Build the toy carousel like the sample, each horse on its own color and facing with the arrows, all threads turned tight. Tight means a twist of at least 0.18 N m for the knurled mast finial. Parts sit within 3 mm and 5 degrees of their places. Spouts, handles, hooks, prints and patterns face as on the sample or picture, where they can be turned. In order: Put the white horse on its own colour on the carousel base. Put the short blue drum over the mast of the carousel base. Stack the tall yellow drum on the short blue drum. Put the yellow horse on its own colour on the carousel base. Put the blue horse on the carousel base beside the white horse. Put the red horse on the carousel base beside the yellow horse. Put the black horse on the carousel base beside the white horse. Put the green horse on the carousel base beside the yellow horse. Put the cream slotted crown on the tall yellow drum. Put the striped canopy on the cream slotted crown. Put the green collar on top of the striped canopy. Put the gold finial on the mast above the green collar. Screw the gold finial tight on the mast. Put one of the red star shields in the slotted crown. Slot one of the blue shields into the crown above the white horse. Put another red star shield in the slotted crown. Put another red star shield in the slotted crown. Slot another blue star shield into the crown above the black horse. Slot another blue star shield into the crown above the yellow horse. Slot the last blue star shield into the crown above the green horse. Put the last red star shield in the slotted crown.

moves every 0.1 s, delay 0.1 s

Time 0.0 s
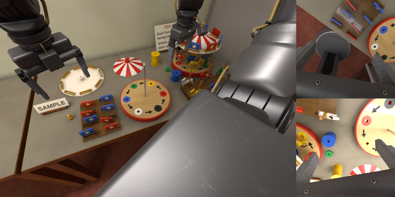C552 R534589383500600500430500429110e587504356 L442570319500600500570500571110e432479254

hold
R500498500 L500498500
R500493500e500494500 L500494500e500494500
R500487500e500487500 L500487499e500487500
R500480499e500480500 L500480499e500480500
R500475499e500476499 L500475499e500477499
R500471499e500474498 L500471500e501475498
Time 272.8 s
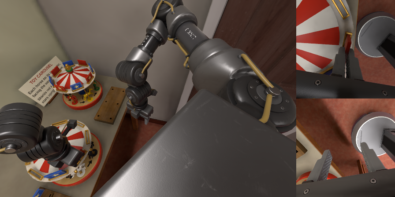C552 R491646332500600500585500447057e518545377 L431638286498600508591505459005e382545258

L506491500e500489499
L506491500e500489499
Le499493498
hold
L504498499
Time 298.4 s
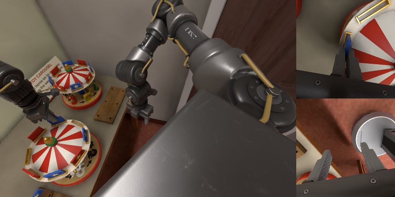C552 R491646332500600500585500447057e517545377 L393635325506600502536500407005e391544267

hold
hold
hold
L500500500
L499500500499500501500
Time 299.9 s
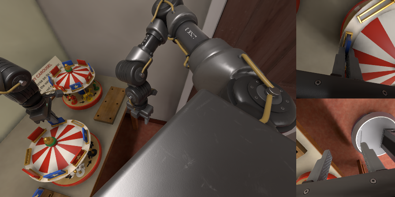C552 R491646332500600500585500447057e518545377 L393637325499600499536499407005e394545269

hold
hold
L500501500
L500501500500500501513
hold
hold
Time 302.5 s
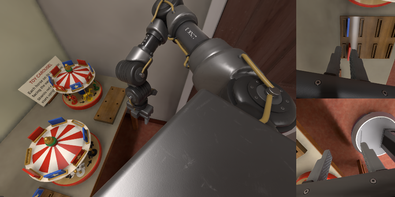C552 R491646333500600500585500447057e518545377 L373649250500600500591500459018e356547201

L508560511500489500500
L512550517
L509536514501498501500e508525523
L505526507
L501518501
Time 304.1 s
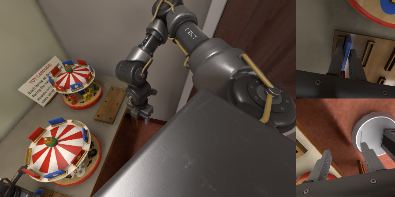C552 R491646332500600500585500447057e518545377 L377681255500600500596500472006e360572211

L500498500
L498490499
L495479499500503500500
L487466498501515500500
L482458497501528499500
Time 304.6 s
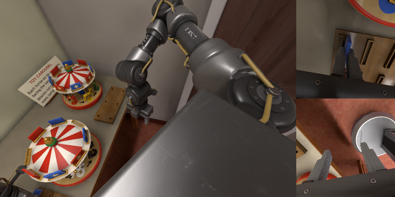C552 R491646332500600500585500447057e518545377 L376677255500600500596500471005e360569210

L485456497501540499500e493461489
L493458498500548499500
L499460503500551499500
L502462507500552499500
L503463514501552499500e502469510
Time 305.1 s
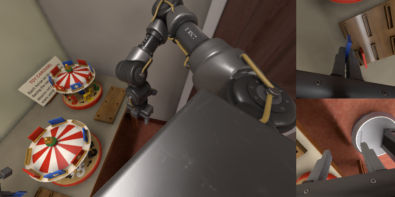C552 R491646332500600500585500447057e518545377 L371657254501600501558500419005e357553206

L504467520500552498500e504469519
L505471525500551498500
L506474529499552498500
L506477532500552499500
L506479534500552499500
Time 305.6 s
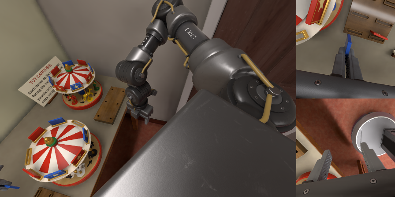C552 R491646332500600500585500447057e518545377 L373642264504600499475500403005e359539214

L507480536499552499500e518478541
L507482537499549499500e521480543
L507488539499539499500e522486542
L507496536500526500500
L504505524500514500500
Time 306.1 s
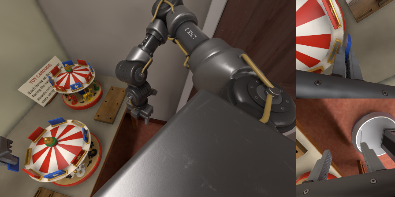C552 R491646332500600500585500447057e518545377 L376632281503600494412500452005e367530234

L501509510
L500508500
hold
L500500499
hold
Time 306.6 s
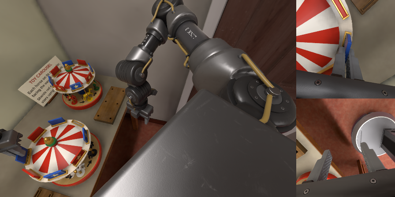C552 R491646332500600500585500447057e518545377 L377635287502600494407500464005e371532240

hold
hold
hold
L500501500
L501502501
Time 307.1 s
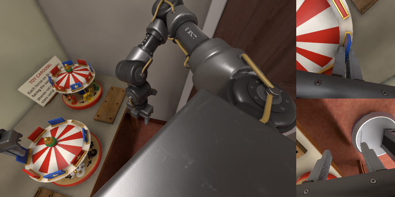C552 R491646332500600500585500447057e518545377 L377635287502600494407500463005e370532240

L501503502500501500500
L500504503e499507501
L499505501502500501500e496508496
L500506499504500501500e493509491
L500506499505500502500e492507488
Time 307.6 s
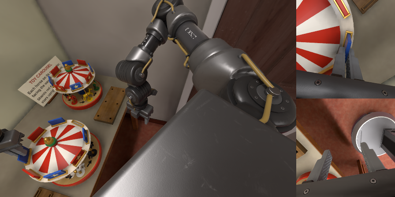C552 R491646332500600500585500447057e518545377 L377636288502600494407500464005e370534240

L500505499505500502500e494507491
L500503499
hold
hold
L500501500500500500513
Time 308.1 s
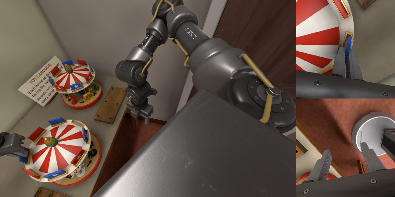C552 R491646332500600500585500447057e518545377 L377638288499600500407500464005e368536236

hold
hold
hold
L500498500
L501487500
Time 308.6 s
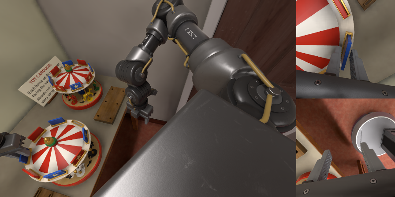C552 R491646332500600500585500447057e518545377 L377638288499600500407500464018e368536236

L500477496
L499472483500503500500
L497479466500506500500
L496499451500513500500
L494522442499518500500
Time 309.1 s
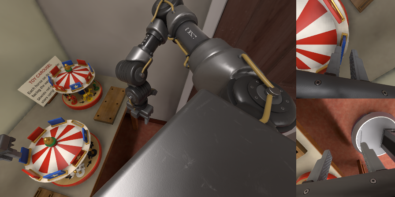C552 R491646332500600500585500447057e518545376 L376629282499600501405499467018e365529229

L495538441499522499500e481528455
L495544444500523499500e482541451
L496547446500523500500e486545452
L496549447500523500500e491543455
L496550448500523500500e496542454
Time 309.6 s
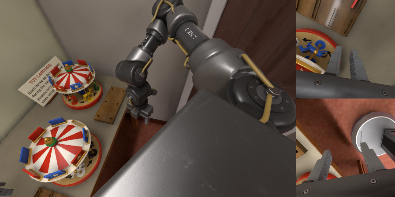C552 R491646332500600500585500447057e518545377 L374646255500600501400500502018e357543206

L496550451500522500500e499539458
L496549458500517500500e502535466
L497546468500510500500e504534474
L498535483500505500500e504527485
L500526494e503520495
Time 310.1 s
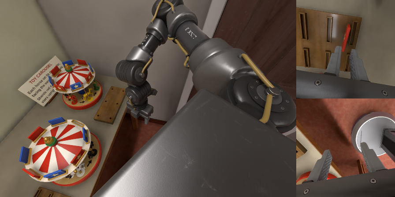C552 R491646332500600500585500447057e518545377 L373670233500600500405500532018e357561188

L500518500
L501515500
L500511500
L500508500
hold
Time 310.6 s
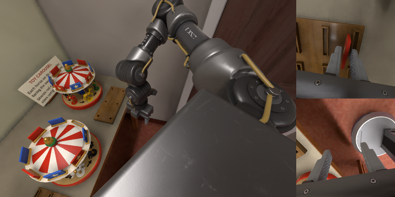C552 R491646332500600500585500447057e518545377 L372679231500600500406500534018e358568188

hold
hold
hold
L500500500500500500482
hold
hold
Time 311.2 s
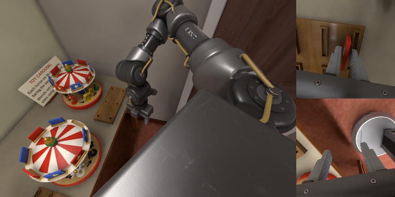C552 R491646332500600500585500447057e518545377 L372680231500600500406500534018e358569188

hold
hold
L501492500
L501480500
L500462500500498500500
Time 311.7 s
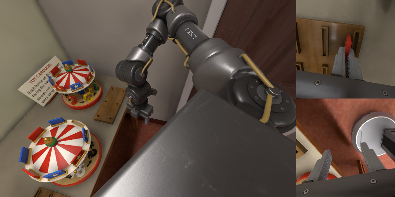C552 R491646332500600500585500447057e518545377 L373680231500600500406500534005e358568188

L500446500500496500500
L500435500499492500500
L500430500499488500500e498458488
Re500501500 L500428501499483500500e500456492
L500428503498480500500
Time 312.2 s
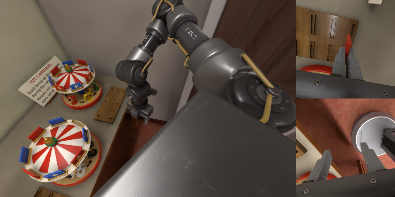C552 R491646332500600500585500447057e518545377 L372651232500600500402500522005e357554182

L502432514498478500500e502456510
L503438529498476500500e503454529
L505454547498476500500e504457550
L506471562498476499500e506464564
L508489570499477499500e509479572
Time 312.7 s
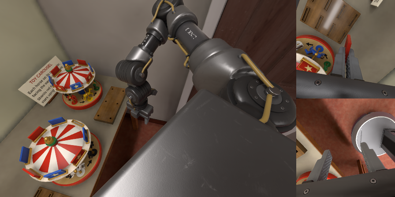C552 R491646333500600500585500447057e518545377 L374622244500600498401500484005e357532189

L507496573499477500500
L508500572499477500500
L508500572500477500500
L510500572500476500500
L511500571500477500500
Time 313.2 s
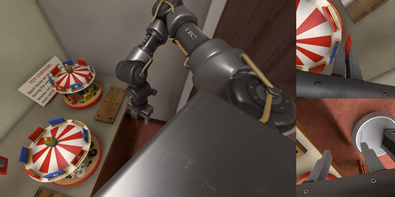C552 R491646332500600500585500447057e518545377 L377621279502600496415500448005e364528224

L519500569500477500500e534504562
L529500565500477500500e539499558
L541499558500477500500e540503553
L552499548500478499500e538506545
L560504540500481499500
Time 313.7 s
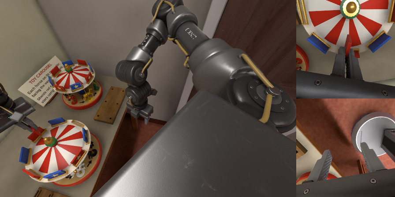C552 R491646332500600500585500447057e518545377 L391621310505600496441499419005e380530253

L561510533500484500500e537508535
L553521526500489500500e533514530
L538530518500494500500e524521522
L520532510500497499500e513523513
L508525504
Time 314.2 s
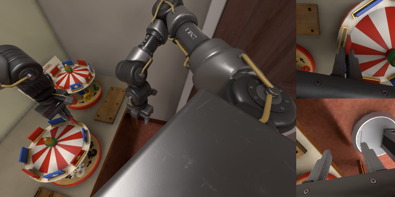C552 R491646332500600500585500447057e518545377 L415630324506600496459499409005e396536270

L500514501
hold
hold
hold
hold
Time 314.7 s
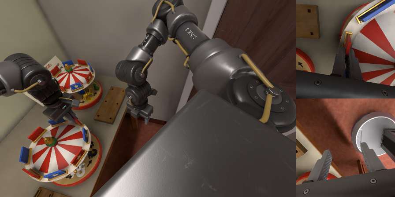C552 R491646332500600500585500447057e518545377 L416635325507600497460500408005e399541272

hold
L500501499
L500501499
L500503500501500501500
L498504501
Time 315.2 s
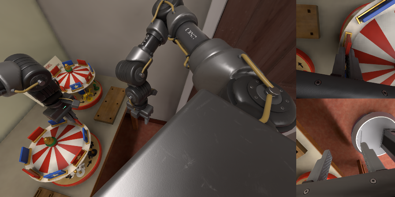C552 R491646332500600500585500447057e518545377 L416635325507600497460500409005e399541272

L498505501
L499505500501500502500
L501506499502500504500
L501506499502500505500
L501504500502500504500
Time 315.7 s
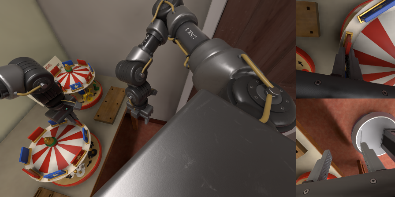C552 R491646332500600500585500447057e518545377 L416638325502600499460500408005e399543272

hold
hold
hold
L500500500500500500513
hold
hold
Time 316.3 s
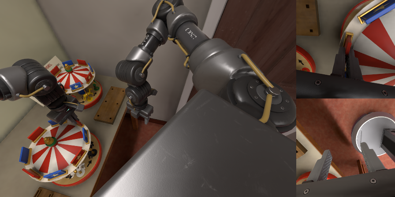C552 R491646332500600500585500447057e518545377 L416638325500600500460500408005e399543272

hold
L500496499
L500486499
L500473500500500500530
L500459500
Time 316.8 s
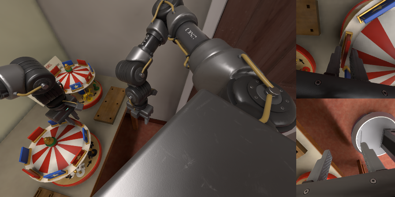C552 R491646332500600500585500447057e518545377 L416635325500600500460500408025e399542271

L501453500
L501456500
L500468499
L500483499
hold
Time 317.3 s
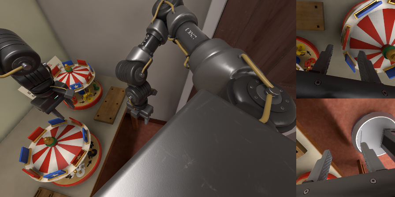C552 R491646332500600500585500447057e518545377 L416616325499600500460500409048e398529269

hold
hold
hold
hold
hold
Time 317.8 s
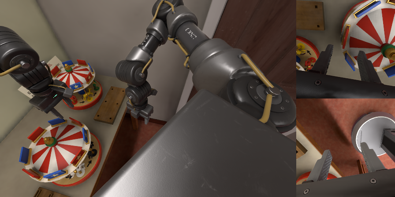C552 R491646332500600500585500447057e518545377 L416616325500600500460500409048e398528269

hold
hold
hold
hold
hold
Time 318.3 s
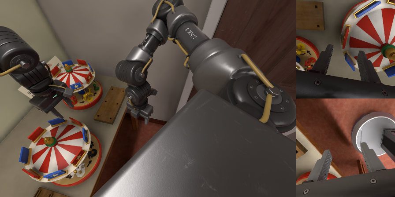C552 R491646332500600500585500447057e518545377 L416616325500600500460500409048e399528269

done
